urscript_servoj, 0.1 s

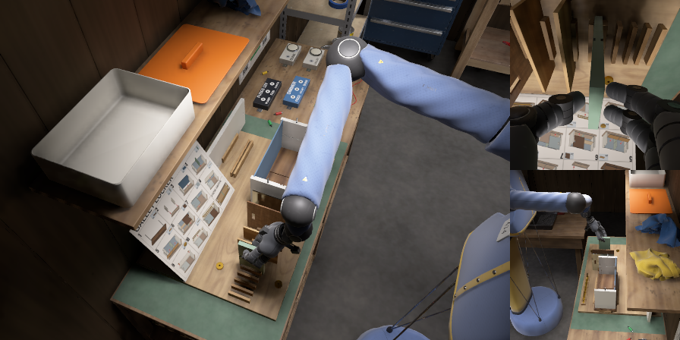R joints 96 12 -116 112 -67 -34 95, 728 71 181, 50 4 -87, -7 100 0, 23, tips 0 -23 176, 15 22 178, -15 22 178. Torso joints 902. Base. Camera 467 570 1332, 28 -54 -79, -90 -44 -1
servoj([1.6754, 0.2068, -2.0257, 1.9603, -1.1736, -0.5910, 1.6599])
rq_move(217)
set_thumb([0.000, -0.023, 0.176])
set_index([0.015, 0.022, 0.178])
set_middle([-0.015, 0.022, 0.178])
set_torso([0.902])
set_base([0.000, 0.000, 0.0000])

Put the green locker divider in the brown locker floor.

servoj([1.6816, 0.2033, -2.0348, 1.9613, -1.1641, -0.5887, 1.6626])
set_base([0.000, 0.000, -0.0002])
